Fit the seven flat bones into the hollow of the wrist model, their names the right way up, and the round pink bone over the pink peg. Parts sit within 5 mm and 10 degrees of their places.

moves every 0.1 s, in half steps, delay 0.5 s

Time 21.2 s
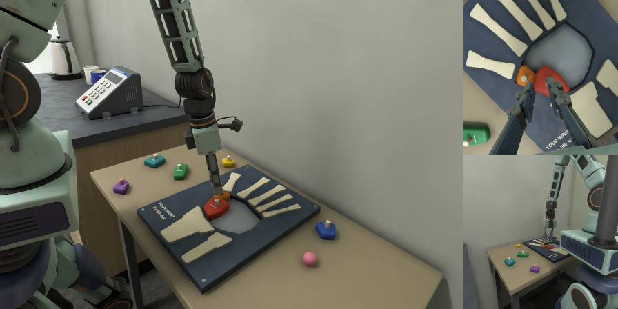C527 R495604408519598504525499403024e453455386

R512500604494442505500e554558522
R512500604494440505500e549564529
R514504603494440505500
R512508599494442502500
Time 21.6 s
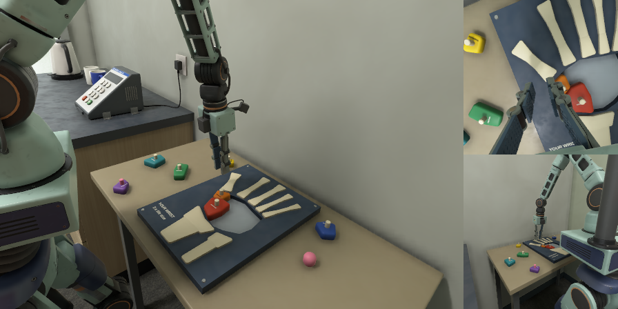C527 R498602430510599506563499423024e462459383

R510512584496448501500
R509518564494456500500
R506522540497472500500
R502522520500488500500
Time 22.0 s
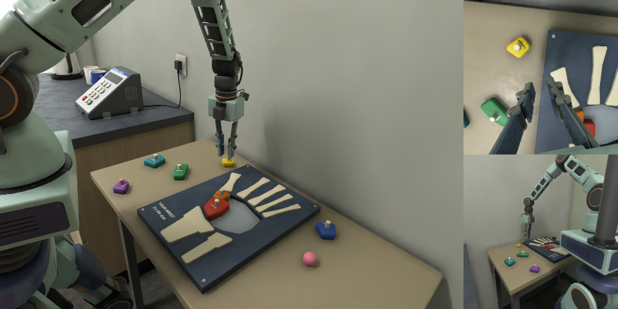C527 R501602452502600504591500458024e474471388

R502512506
R501504501501500499500
hold
hold
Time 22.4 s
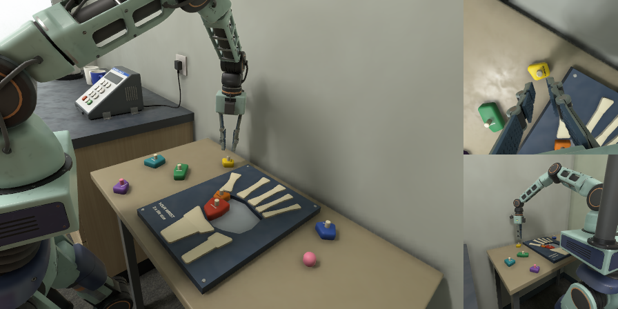C527 R503605468500600499600500490024e478487399

R500512500500500500503
R500524500
R500532500
R500530500500500497500
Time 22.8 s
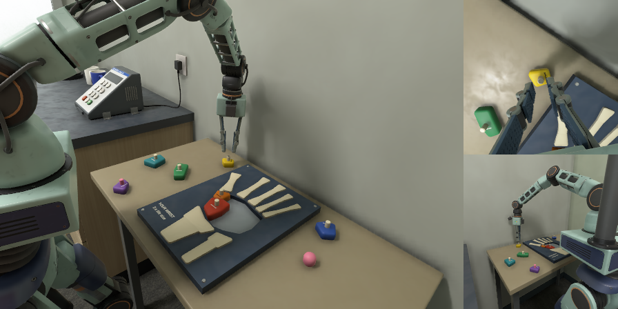C527 R503608470500600499600500496024e479491401

R500526500
R500518500500500500480
R501510499
hold
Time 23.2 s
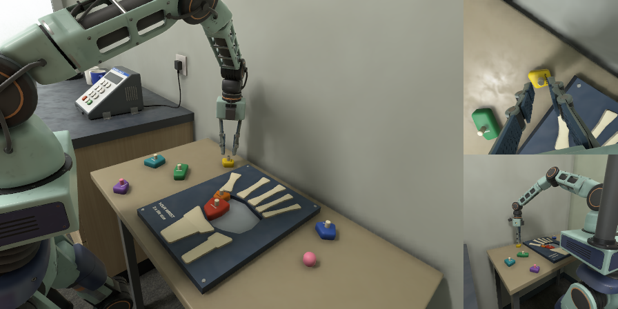C527 R503611470500600499600500496027e479492402

R500500500
hold
hold
R499498501
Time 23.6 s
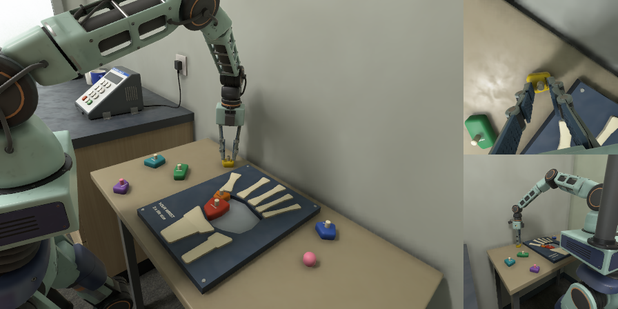C527 R503616470500600499600500496027e479495403

R500486500
R500470500
R500450497500504500500
R501440492500512500500
R502442475500532500500
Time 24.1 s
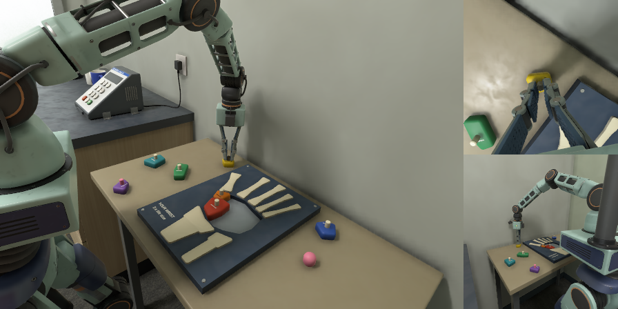C527 R503616470500600499600500496011e480495403

R503454458500554500500e491450468
R503472446500568500500
R505486439499574501500
R505494437499580501500
